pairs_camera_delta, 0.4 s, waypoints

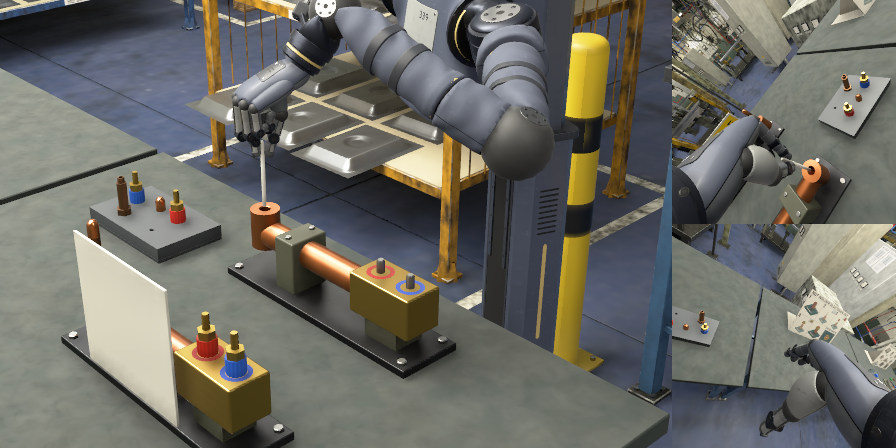R -268 -439 1937, 1 89 46, -94 16 -29, 96, tips 15 -12 123, 21 106 124, 4 106 125, -13 107 122, -28 104 102. L -108 -109 1577, -2 89 45, 95 -12 27, 0, tips 15 -35 125, 17 -52 126, 6 -44 70, -10 -41 62, -21 -40 56. Camera 822, -1 -89 -46

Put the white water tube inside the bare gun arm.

R: position x=+0 y=+0 z=+0 | L: position x=-1 y=+22 z=+10 rotation rx=+0.2 ry=+0.0 rz=-0.1 grip=+1 thumb thumb_x=+1 thumb_y=-5 thumb_z=-2 index index_x=+0 index_y=+0 index_z=-1 middle middle_x=+0 middle_y=+0 middle_z=+0 ring ring_x=+0 ring_y=+1 ring_z=+1 little little_x=+0 little_y=+0 little_z=+0
